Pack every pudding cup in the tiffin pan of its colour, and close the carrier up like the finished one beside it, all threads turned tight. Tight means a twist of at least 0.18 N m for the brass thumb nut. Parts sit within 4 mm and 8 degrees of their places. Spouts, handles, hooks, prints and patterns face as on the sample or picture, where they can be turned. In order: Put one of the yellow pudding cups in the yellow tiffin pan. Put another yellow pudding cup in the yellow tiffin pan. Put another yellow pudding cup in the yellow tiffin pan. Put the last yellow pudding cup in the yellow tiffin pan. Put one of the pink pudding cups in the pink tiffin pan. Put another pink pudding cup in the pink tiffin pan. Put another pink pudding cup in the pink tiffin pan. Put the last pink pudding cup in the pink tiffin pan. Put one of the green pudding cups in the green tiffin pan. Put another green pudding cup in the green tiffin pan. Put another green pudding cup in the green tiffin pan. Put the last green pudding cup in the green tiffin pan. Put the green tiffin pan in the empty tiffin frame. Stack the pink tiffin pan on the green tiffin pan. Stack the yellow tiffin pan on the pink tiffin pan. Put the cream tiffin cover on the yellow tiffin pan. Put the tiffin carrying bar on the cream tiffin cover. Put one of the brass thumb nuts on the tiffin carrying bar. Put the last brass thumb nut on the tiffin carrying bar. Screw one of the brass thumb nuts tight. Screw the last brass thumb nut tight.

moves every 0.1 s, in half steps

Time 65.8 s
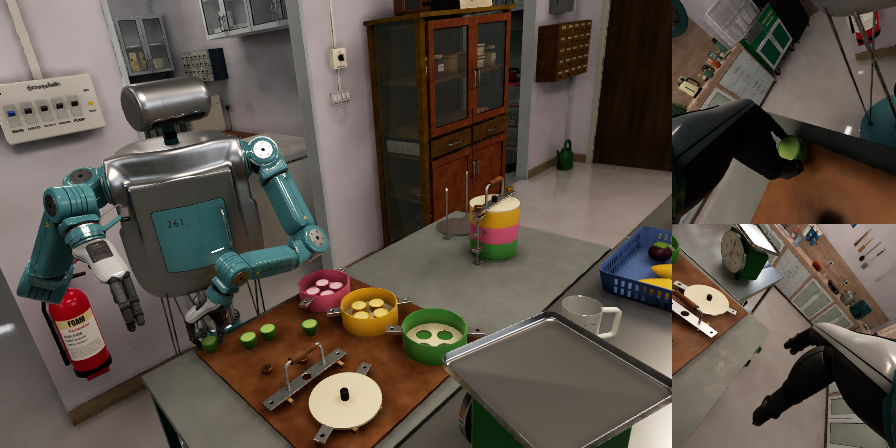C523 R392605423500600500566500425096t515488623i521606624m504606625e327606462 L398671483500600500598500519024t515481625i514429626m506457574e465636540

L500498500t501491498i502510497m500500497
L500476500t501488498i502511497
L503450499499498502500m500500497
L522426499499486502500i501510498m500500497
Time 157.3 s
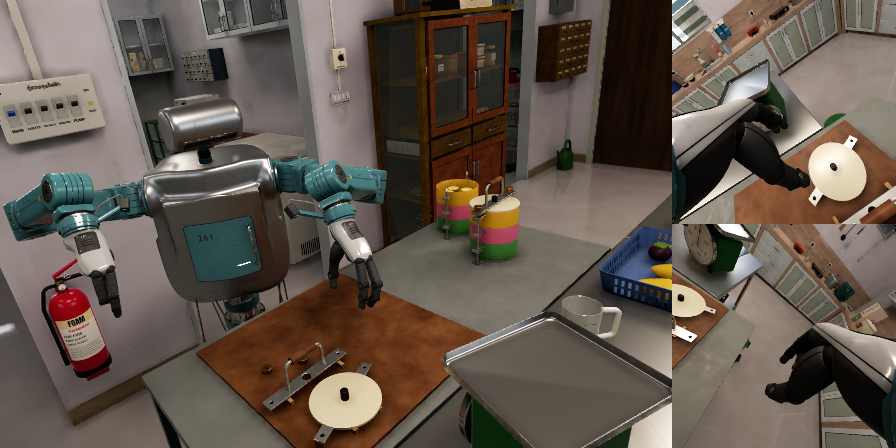C523 R390599419500600500552500415024t515520624i515574626m506544574e321574479 L495618435483598492432494573074t515496624i524409625m506405625e511591523

L475630479510470487500t500487500i500511500m500512500e461542464
L475630479510470487500t500486500i500512500m500512500e451542461
L475628479510472487500t500488500i500511500m500512500e440546456
L476618482510474487500t500491500i500510500m500512500e432546459
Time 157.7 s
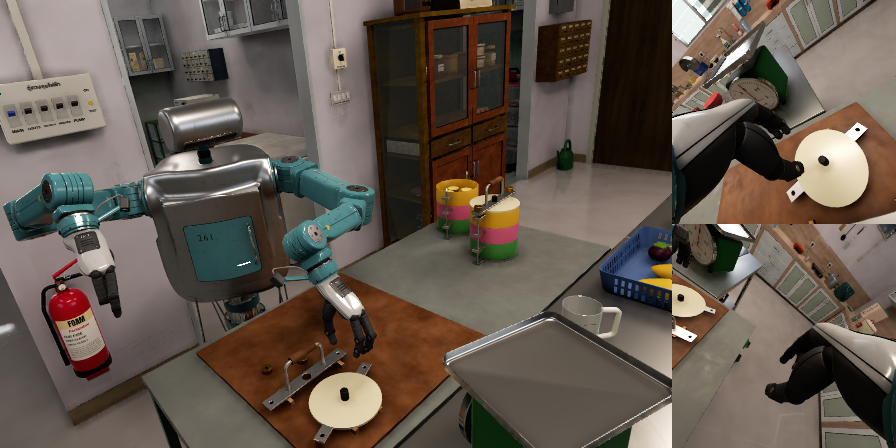C523 R390599419500600500552500415024t515520624i515574626m506544574e321574479 L490645430494600497417496556046t515482625i524422626m506419625e500601514

L478604483507476488500t500498500i500505500m500511500e431540463
L485578487502484492500t500498500i500504500m500505500
L492554493502492497500m500501500
L498526496t501492498i500506499m500502499
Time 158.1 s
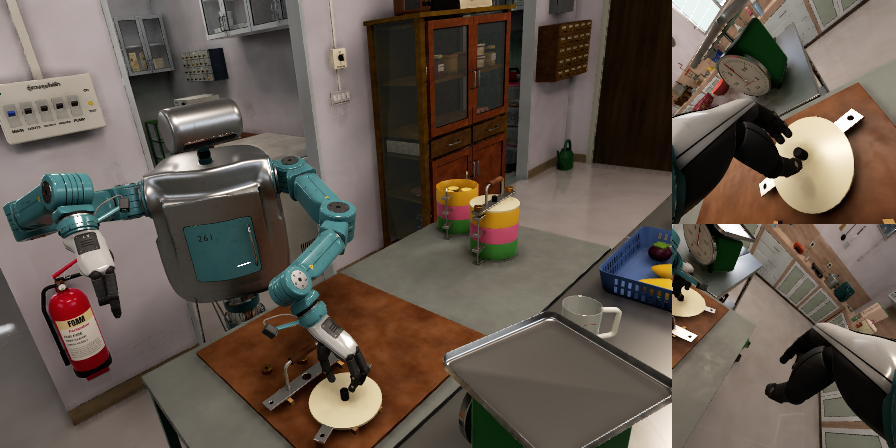C523 R390599419500600500552500415024t515520624i515574626m506544574e321574479 L487662428500600500411500546035t515478625i524428626m506428625e489608508

Lt500498500i500502500m500502500
L500500500t500501500i500499500
Li500498500
L500502500t500499500i500503500m500502500
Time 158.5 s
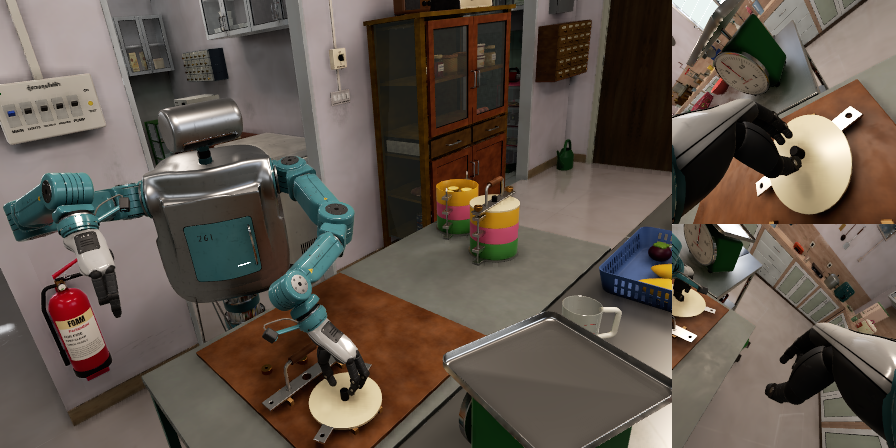C523 R390599419500600500552500415024t515520624i515574626m506544574e321574479 L487664428500600500411500545031t515476624i524430625m506430625e488609508

L500512500t500496500i500505500m500505500
L500524500t500495500
L500526500t500496500i500505500m501505500
L500520500498500499500t500496500i500505500m501505500
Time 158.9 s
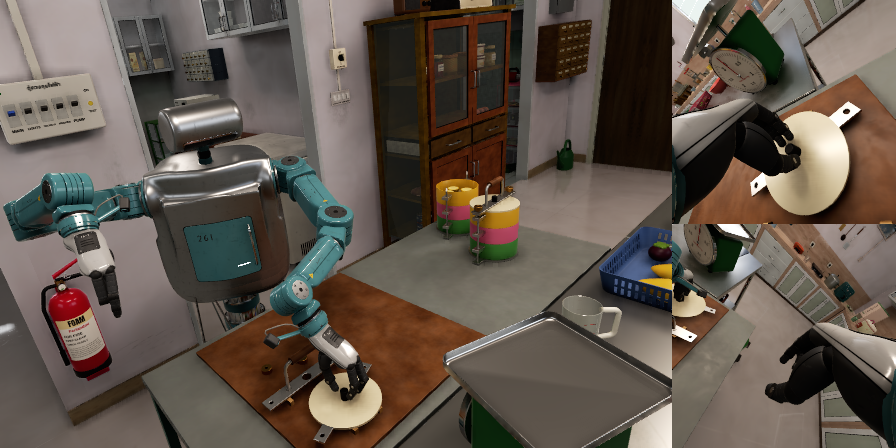C523 R390599419500600500552500415024t515520624i515574626m506544574e321574479 L487668428500600500411499545022t515472624i524435625m506435625e488610508

L502510501t500496500i500505500m500505500
Lt500496500i500505500m500505500
L500500500t500496500i500505500m500506500
Lt500501500i500505500m500506500
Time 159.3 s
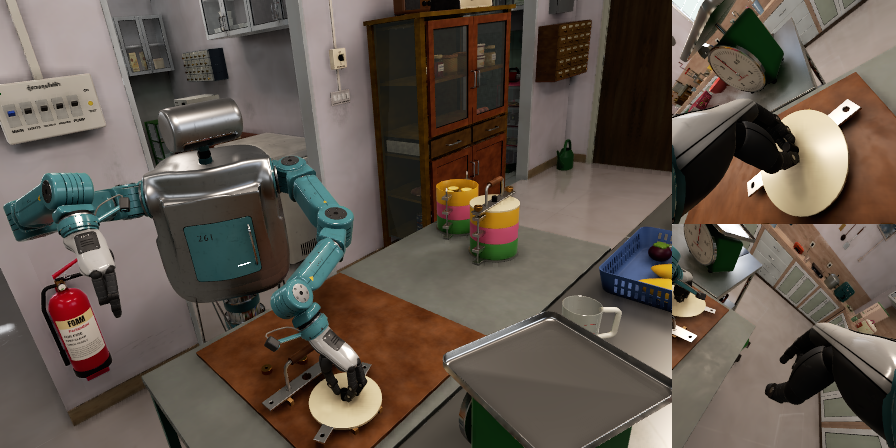C523 R390599419500600500552500415024t515520624i515574626m506544574e321574479 L487669428500600499411500545013t515469624i524441626m507441626e488611509

Lt500496499i500502499m500503499
Lt501485495i499506497m499506496
Lt502475491i498509496m499509494
Lt503473490i498510496m499511494
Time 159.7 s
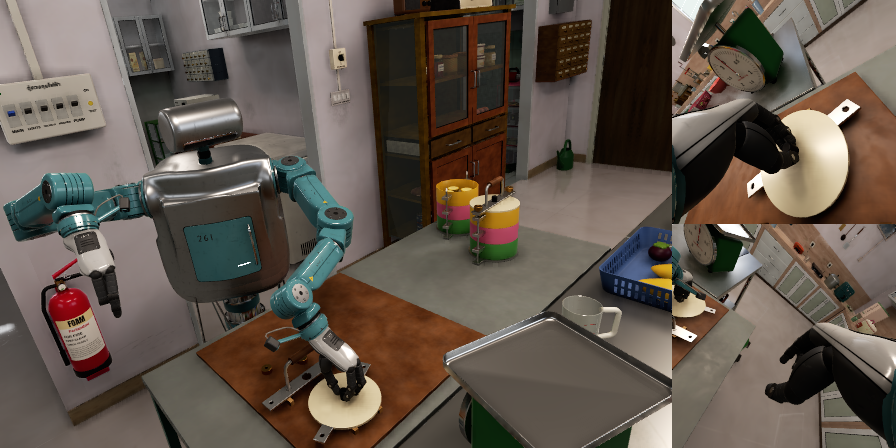C523 R390599419500600500552500415024t515520624i515574626m506544574e321574479 L487669428500600500411500545009t516467624i524443625m506442625e488611509

Li497511496m499512494
L500498500t502476490
L500488500
L500474500
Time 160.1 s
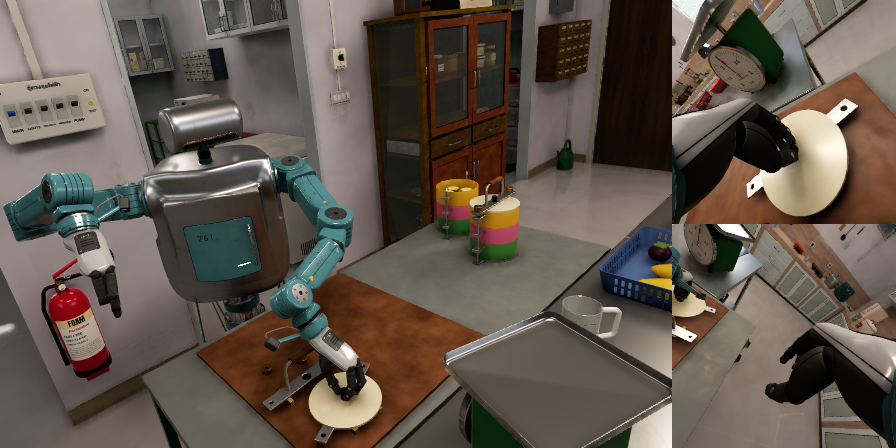C523 R390599419500600500552500415024t515520624i515574626m506544574e321574479 L487669428500600500411500545008t516466624i523443625m505442625e488611509

L500458500
L500448500
L500452500
L500462500
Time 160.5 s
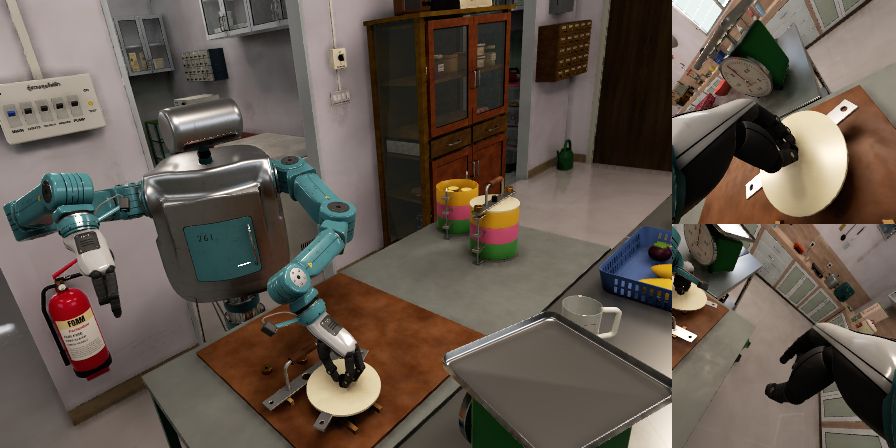C523 R390599419500600500552500415024t515520624i515574626m506544574e321574479 L487659428500600499411500545008t516465624i523443625m505442625e490607509

L500480500
hold
hold
L500498500
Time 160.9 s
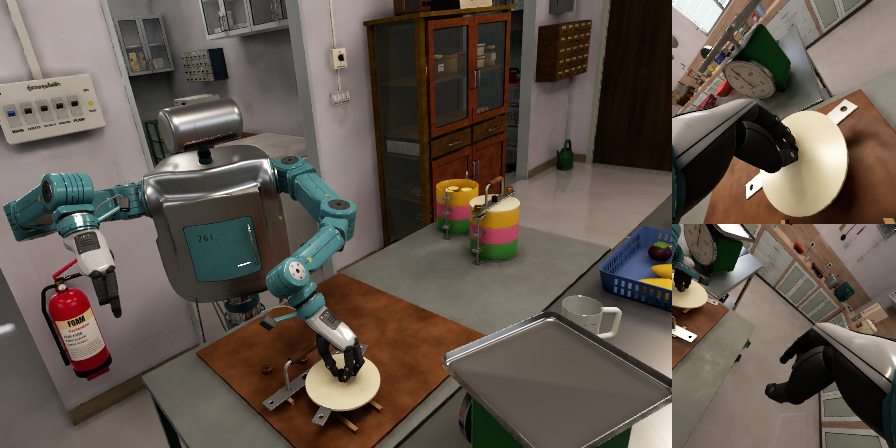C523 R390599419500600500552500415024t515520624i515574626m506544574e321574479 L487657428500600500411500545008t516465624i523443625m505442625e490606508

R499490502e503504499 L500490500e495496501
R499476502e509502500 L500476500t501477491e488494505
R499462502e513492501 L499462502e480486507
R501454503e516482504 L499452502e477478508
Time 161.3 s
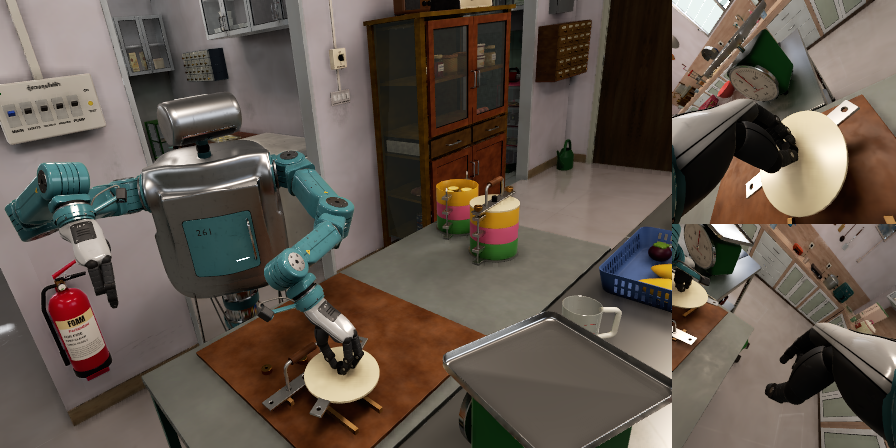C523 R390593419500600500552500415024t515520624i515574626m506544574e323574479 L487650428500600500411500545008t515466624i523443625m505442625e488604509

R501446503e518476505 L500446500e477472508
R500452500e517474507 L499452502e478470506
R500460500e512472507 L500458500e480466507
R500462500e512472507 L500460500e480466507
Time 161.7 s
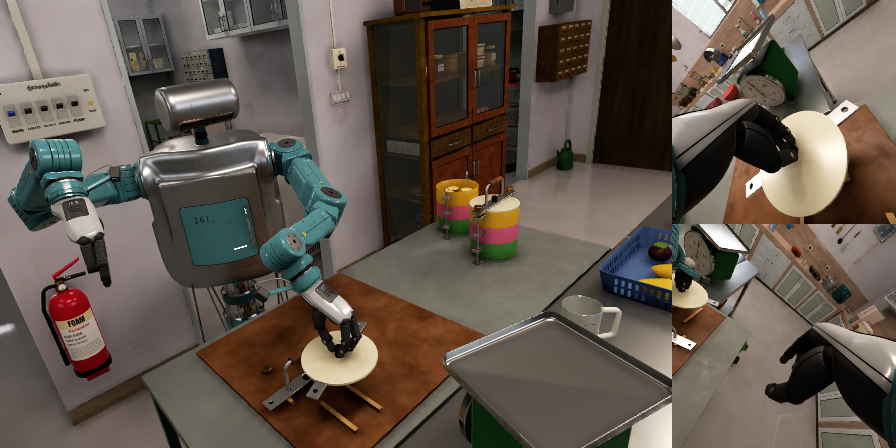C523 R390583419500600500552500415024t515520624i515574626m506544574e326568480 L487640428500600500411500545008t515466624i523443625m505442625e483598511

R500460500e512470507 L500458500e481464505
R500462500498500499500e509470508 L500462500e481464505
R500462500e509470508 L500464500e479464504
R500462500e514468508 L500460500e479462504
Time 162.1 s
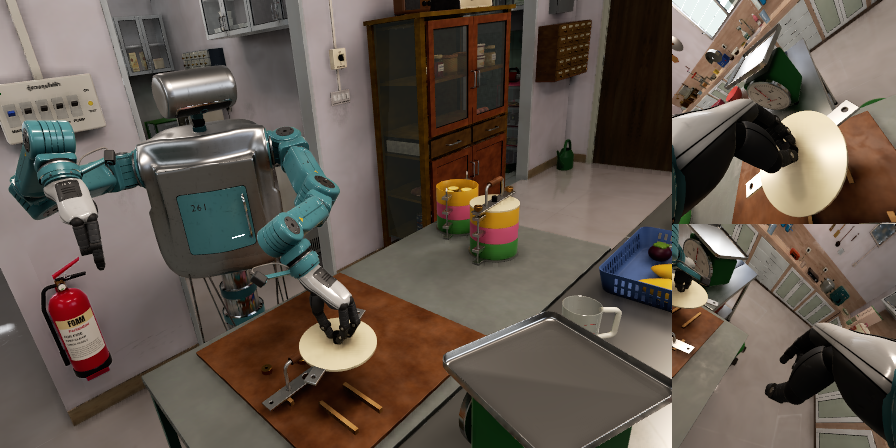C523 R390574419500600499552499415024t515520624i515574626m506544574e329561482 L487632428500600500411500545008t515466624i523443625m505442625e479590511

R501460498e517468507 L498460499e477458503
R501462498e517468507 L500460500e477458503
R500462500e517468507 L500460500e476458502
R500468500502500501500e515472506 L500468500e475458504
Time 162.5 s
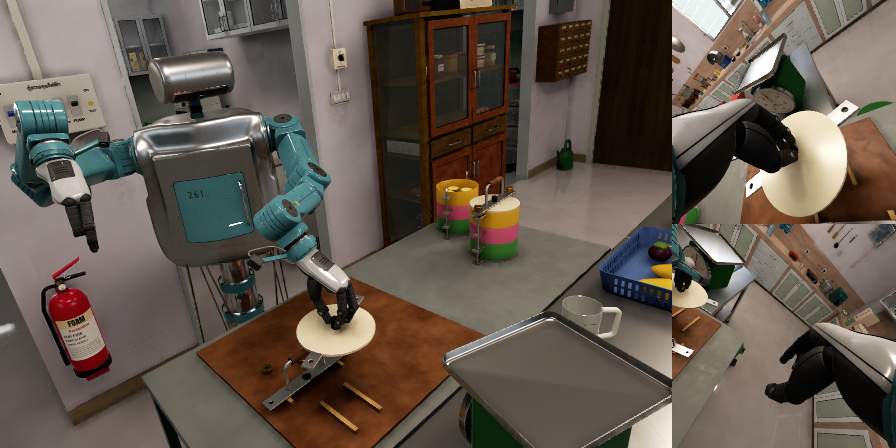C523 R390567419500600499552499415024t515520624i515574626m506544574e332555483 L487624428500600500411500545008t515466624i523443625m505442625e474581512

R501480498e516484504 L500480500e476466502
Re511500501 Le484486500
L500500500
hold
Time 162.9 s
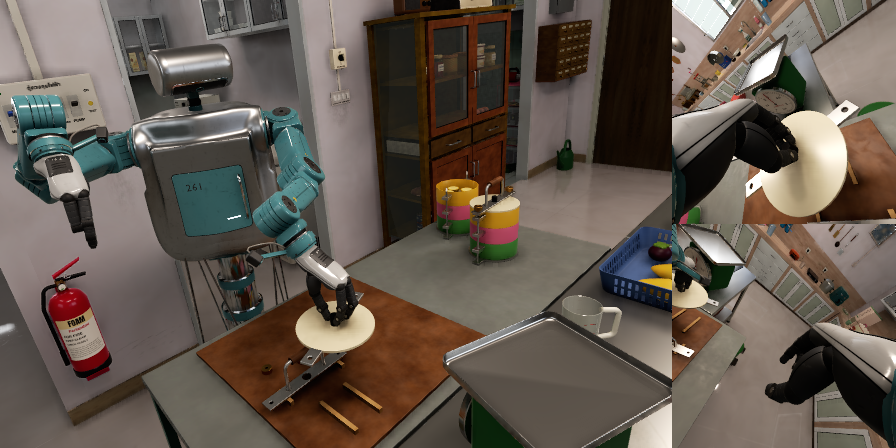C523 R390565419500600500552500415024t515520624i515574626m506544574e334553484 L487623428500600500411500545008t515466624i523443625m505442625e470577513

hold
L500496500
B499502500
B494509499
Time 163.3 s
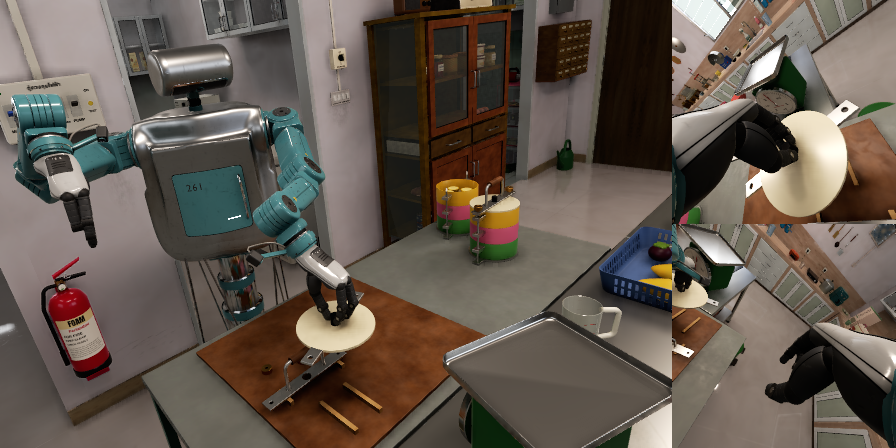C523 R391565419500600500552500415024t515520624i515574626m506544574e335553484 L487622428500600500411500545008t515466624i523443625m505442625e471577513

Lt500477491i498512495 B488520499
B484528498
R506496506 B485525498
B492513499
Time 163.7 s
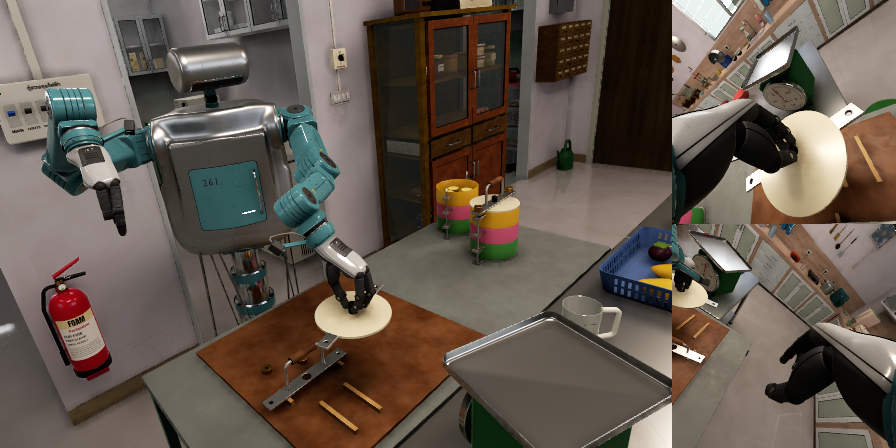C523 R400564428500600500552500415024t515520624i515574626m506544574e342553492 L497622437500600499411500545008t513466624i524444625m505441625e479577520

hold
hold
hold
hold
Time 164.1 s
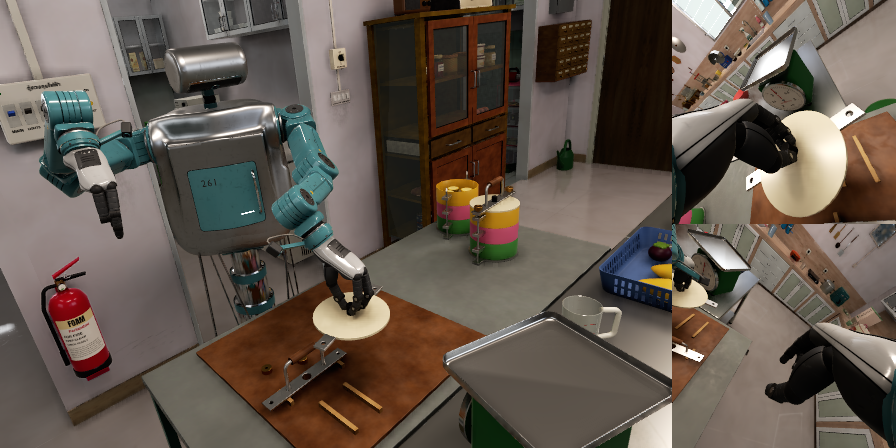C523 R398565427500600500552500414024t515520624i515574626m506544574e343553492 L495622435500600500411500546008t513466624i524444625m505441625e479577520

Lt503477491
hold
hold
hold
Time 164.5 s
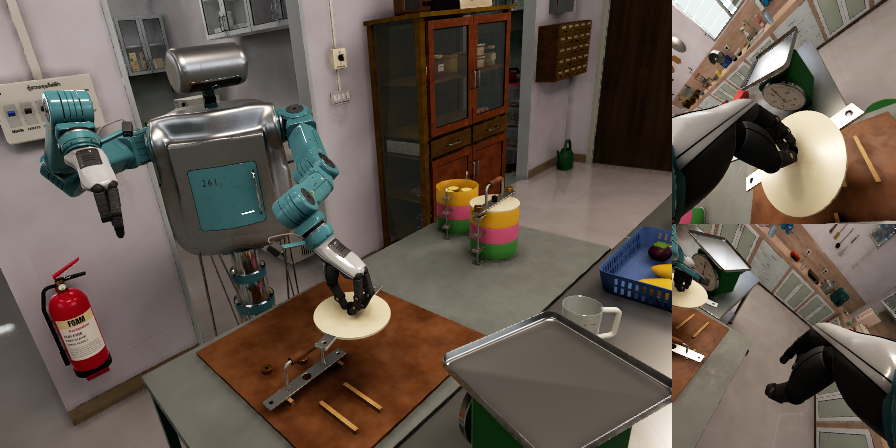C523 R399565427500600500552500414024t515520624i515574626m506544574e343553492 L495622435500600500411500546008t514466624i524444625m505441625e479577521

hold
hold
Le491506500
hold
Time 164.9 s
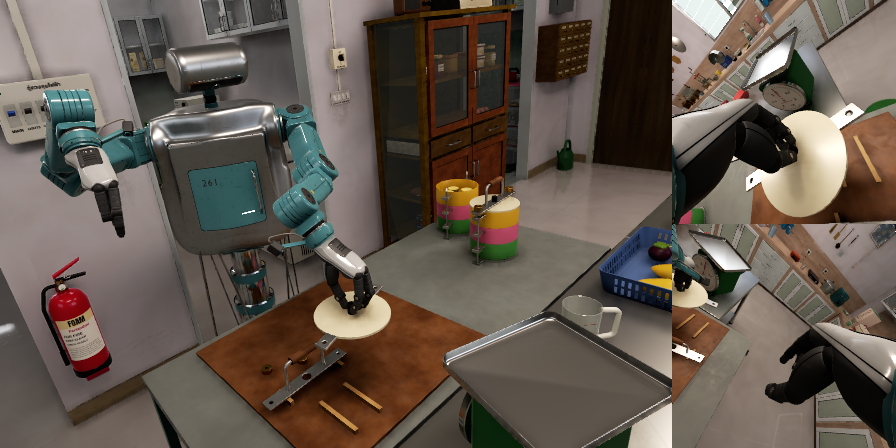C523 R399565427500600500552500414024t515520624i515574626m506544574e343553492 L495622435500600499411500546008t514466624i524444625m505441625e479578521

Le484512500
hold
Le482510499
Lt504477491m500513493
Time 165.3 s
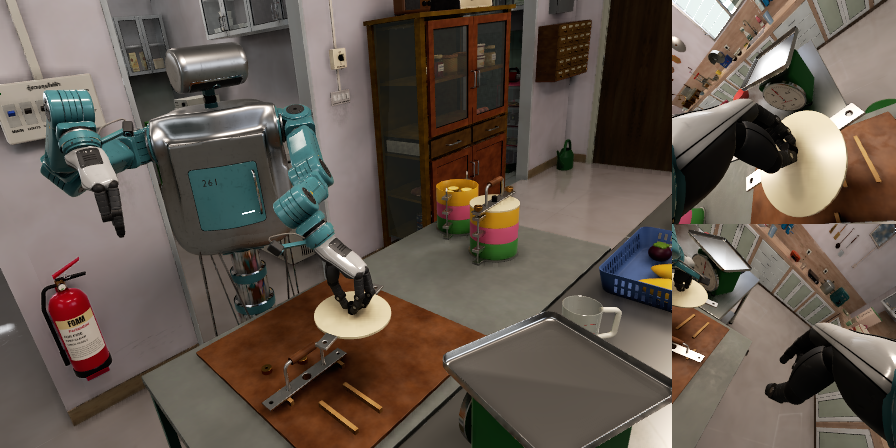C523 R399565427500600500552500414024t515520624i515574626m506544574e343553492 L495622435500600500411500546008t514466624i524444625m505441625e476580521

hold
hold
L515500527
L529500558
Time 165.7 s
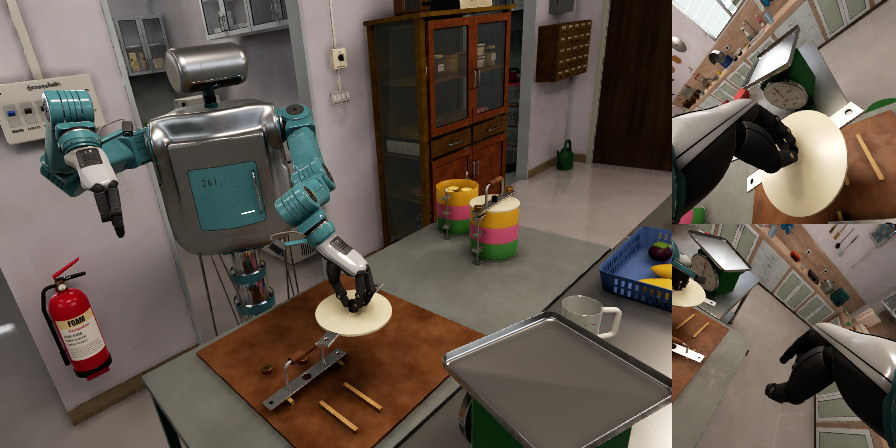C523 R398565427500600500552500414024t515520624i515574626m506544574e343553492 L497622439500600499411501545008t514466624i524444625m506442625e477583522

L544502588
L552498603
L555498614500502500500
L555500617
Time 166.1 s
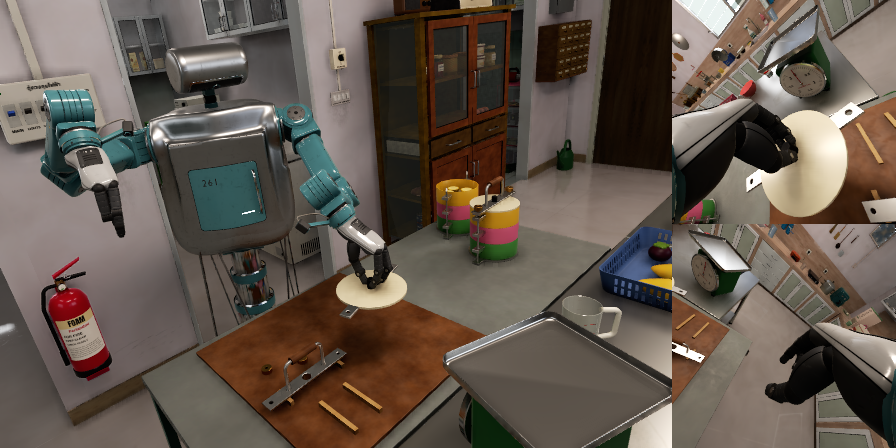C523 R399565427500600500552500414024t515520624i515574626m506544574e343553492 L506622458500600498411501546008t514466624i524444625m506441625e491602538

L559500619
L559500619
L559500619
L557500618e556522603
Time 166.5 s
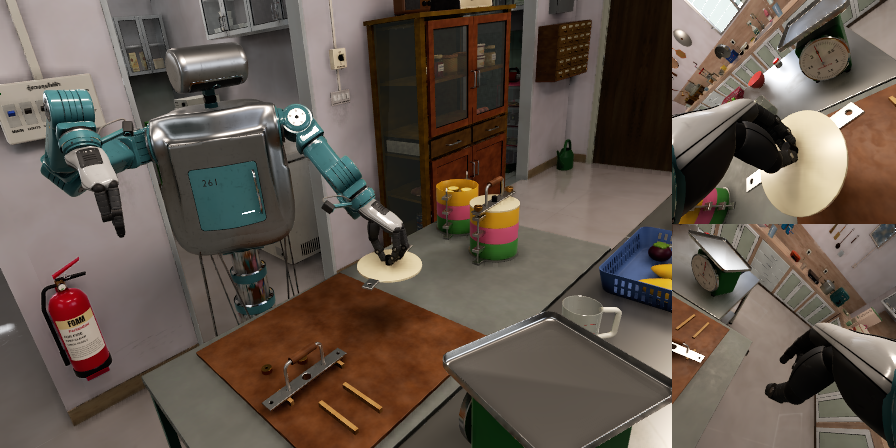C523 R399565427500600500552500414024t515520624i515574626m506544574e343553492 L519622482500600498411501546008t514466624i524444625m506441625e503611558

L557500618501502498500
L560500617
L560498617
L559498619
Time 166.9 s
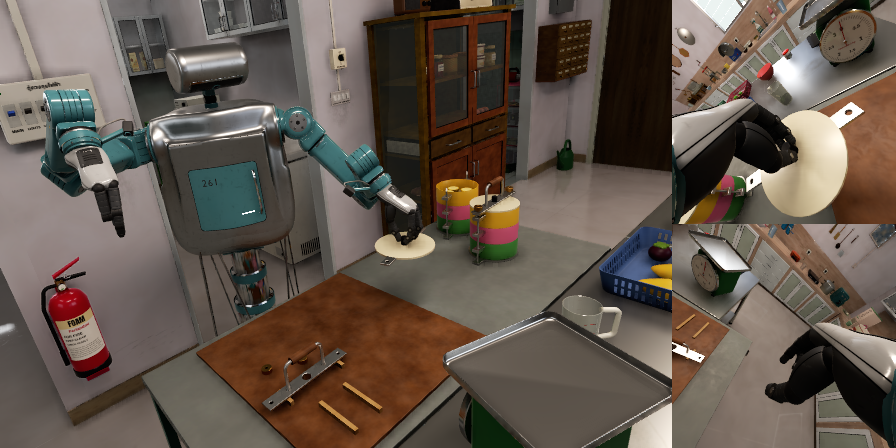C523 R399565427500600500552500414024t515520624i515574626m506544574e343553492 L531622507501600498412502547008t514466624i524444625m506441625e512614582

L557500618
L557500618t505477491
L558500616500502500500
L558500616
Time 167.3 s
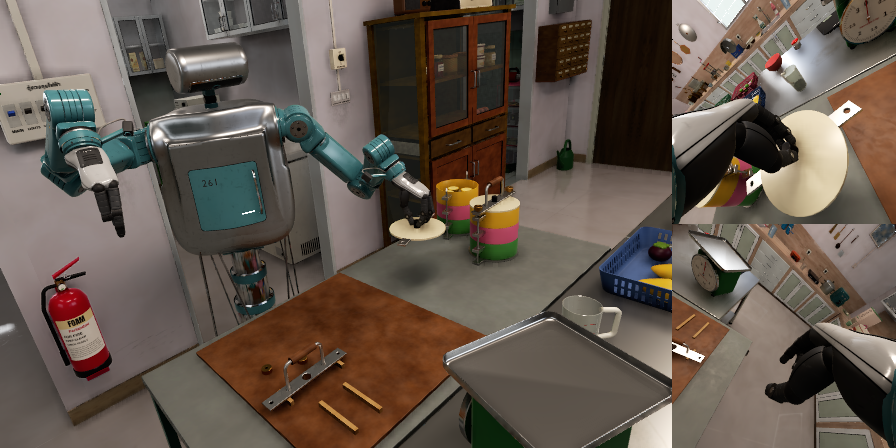C523 R399565427500600500552500414024t515520624i515574626m506544574e343553492 L545622535501600498413502548008t515466624i524444625m506442625e511614606

L558498616501500498500
L558498616
L558498616501500498500
L558500616
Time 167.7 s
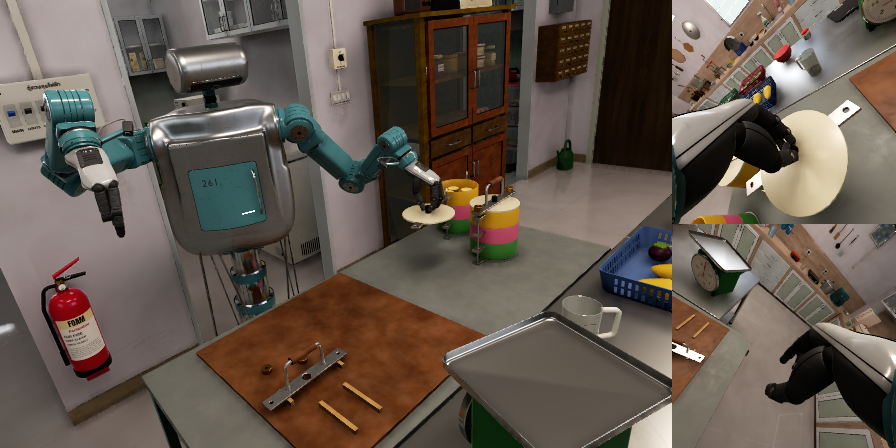C523 R399565427500600500552500414024t515520624i515574626m506544574e343553492 L557622560501600498413502549008t516466624i524444625m506442625e502613623

L557500618
L557500618
L558498616500500500500
L558498616
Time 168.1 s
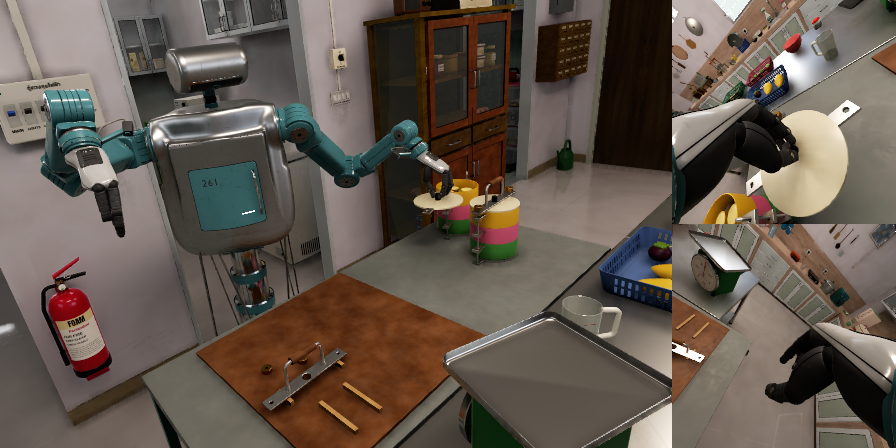C523 R399565427500600500552500414024t515520624i515574626m506544574e343553492 L567622582501600497413502549008t516466624i524444625m506442625e497611633

L558500616501500498500
L558500616
L556498615501502498500
L556498615
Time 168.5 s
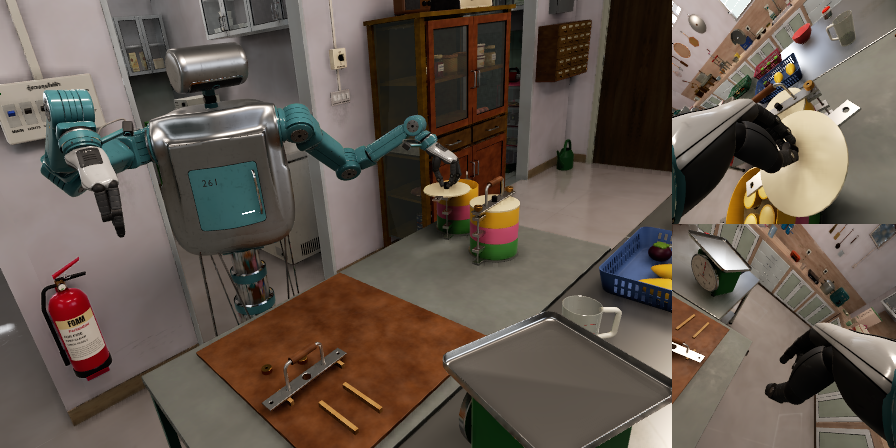C523 R399565427500600500552500414024t515520624i515574626m506544574e343553492 L581622610502600497413503550008t516466624i524444625m506442625e497605639

L558500616
L556500615501500498500
L552500606t502476490i497512495
L546500593501500498500
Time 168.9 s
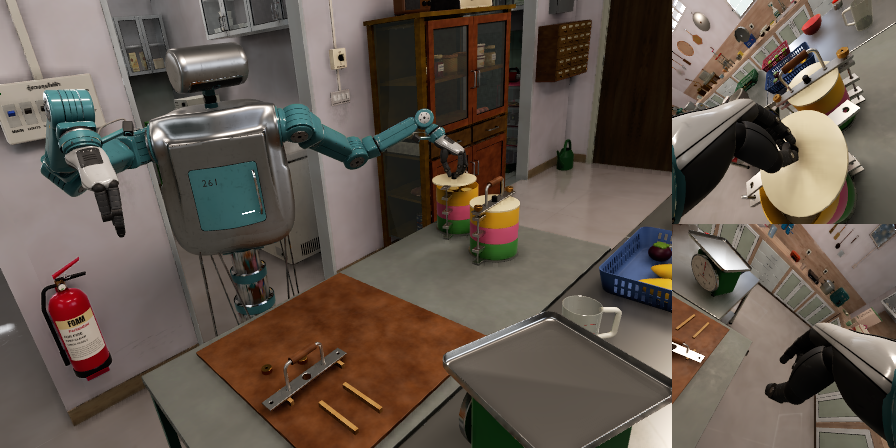C523 R399565427500600500552500414024t515520624i515574626m506544574e343553492 L593622633502600496414504550008t515466624i523444625m506442625e504597642

L535504568
L522510542
L510508519
hold
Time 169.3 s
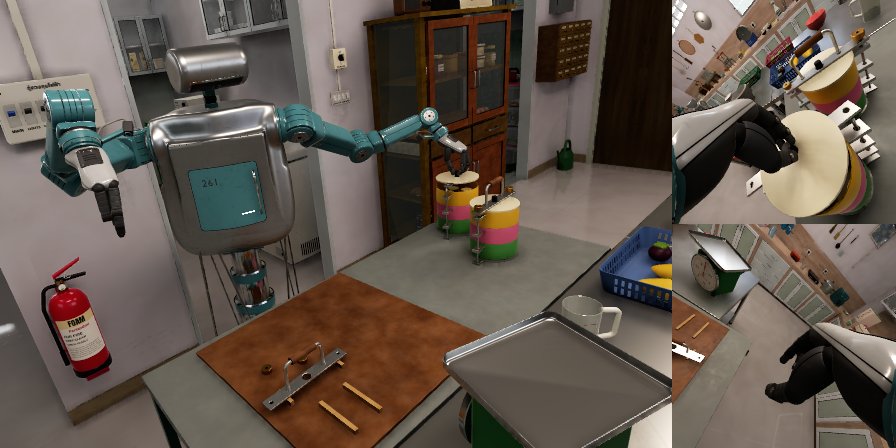C523 R399565427500600500552500414024t515520624i515574626m506544574e343553492 L597624641503600497414504550008t515466624i523444625m506442625e509591642

L500500500
L500500500
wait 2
L500500500500504500500
L500502500501510503500
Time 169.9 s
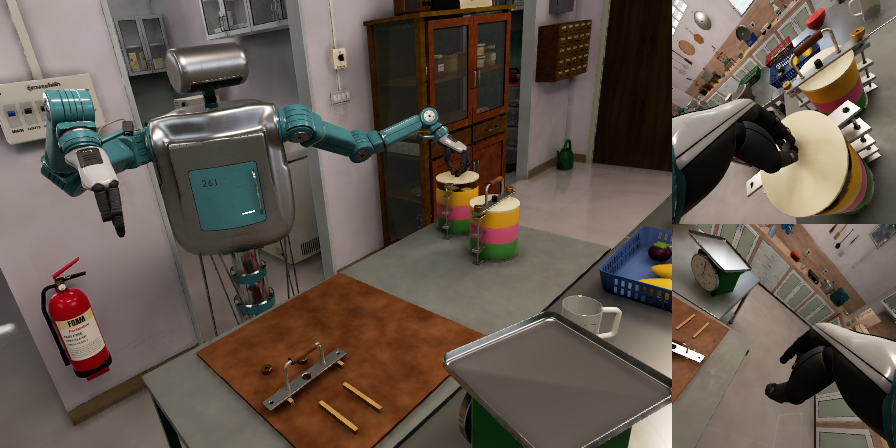C523 R399565427500600500552500414024t515520624i515574626m506544574e343553492 L597624641503600497414504550008t515466624i523444625m506442625e509591641

L499502502501510503500
L499502502500508500500
L499504502500506500500
L500506500
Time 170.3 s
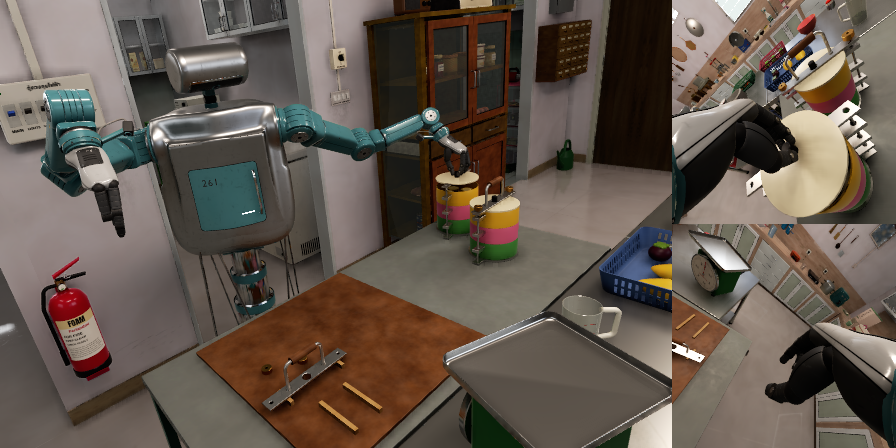C523 R399565427500600500552500414024t515520624i515574626m506544574e343553492 L597625642502600497417503556008t515466624i523444625m506442625e510589641

L500510500
L501510498
L498510499
L498510499
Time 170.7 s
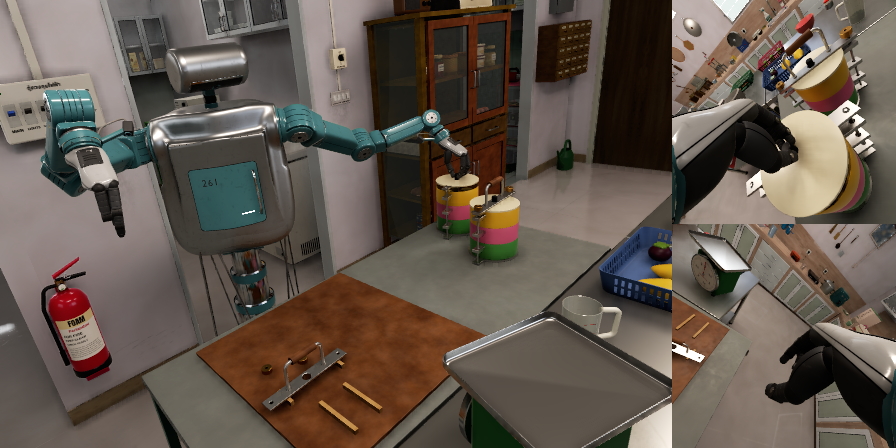C523 R399565427500600500552500414024t515520624i515574626m506544574e343553492 L597627641501600497418503557008t515466624i523444625m506442625e510590641

L500510500
L500510500
L500510500
L500510500
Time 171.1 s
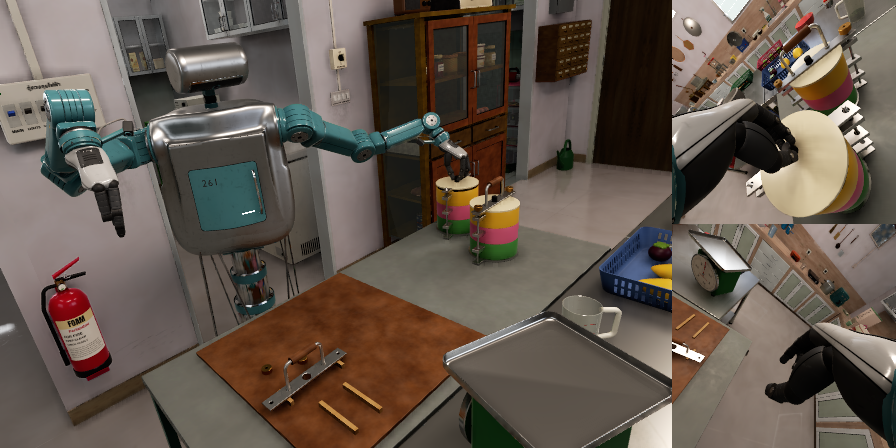C523 R399565427500600500552500414024t515520624i515574626m506544574e343553492 L597629641501600497418503557008t515466624i523444625m506442625e510591640

L500508500
L500508500
L500506500
hold
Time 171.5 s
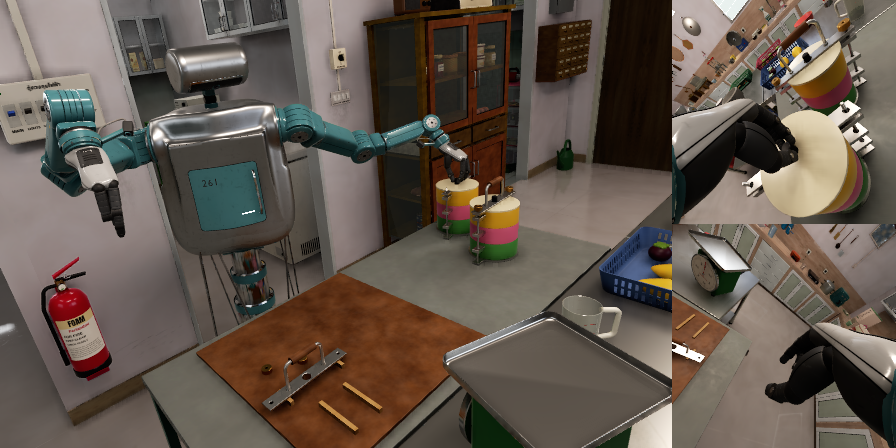C523 R399565427500600500552500414024t515520624i515574626m506544574e343553492 L597631641501600497418503557008t515466624i523444625m506442625e510591640

hold
L500498500t502480492i498510496m500511495
L500496500t501491497i499504498m500505498
L499494502t500501500i500499500m500499500
L500490500i500499500
L500472500t500501500i500498500m500498500
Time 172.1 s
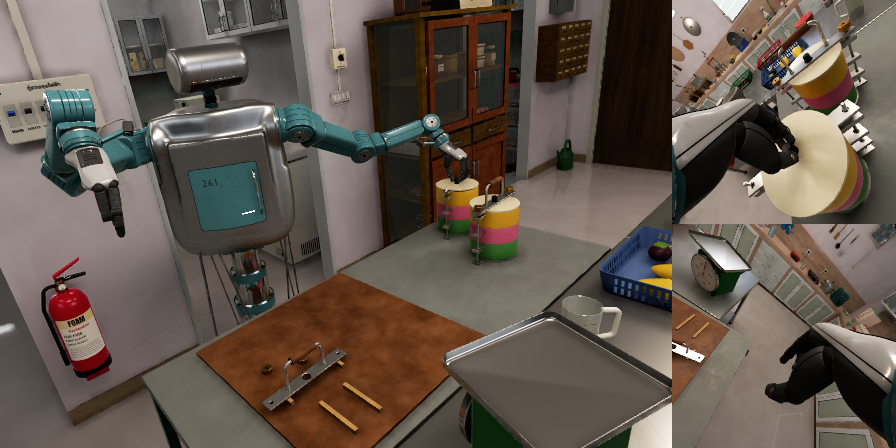C523 R399565427500600500552500414024t515520624i515574626m506544574e343553492 L597630641501600497418503557012t515468624i523442625m506440626e510591640

L497454494t500501500i500498500m500498500
L476458466t500504500i500495500m500496500
L454476435500502500500t500510500i500489500m500490500
L437496409i500489500
